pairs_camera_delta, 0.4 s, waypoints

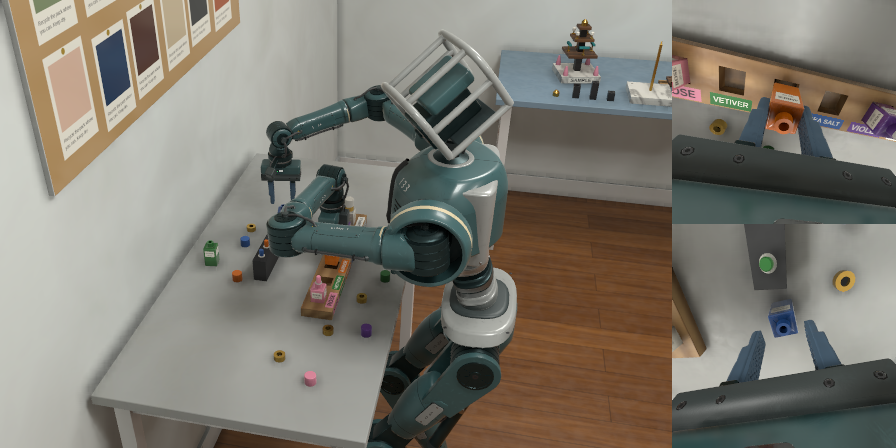R -156 -73 2187, 1 84 54, -100 -2 4, 48. L -11 60 1993, 0 85 53, 22 -52 83, 34. Base. Camera 1208, 0 -84 -54

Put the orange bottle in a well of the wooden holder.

R: position x=+2 y=+12 z=+10 rotation rx=+0.0 ry=-0.1 rz=+0.0 | L: position x=-1 y=+6 z=+4 rotation rx=+0.1 ry=+0.1 rz=+0.1 grip=-33 | base forward=+0 left=+0 turn_left=+0.0
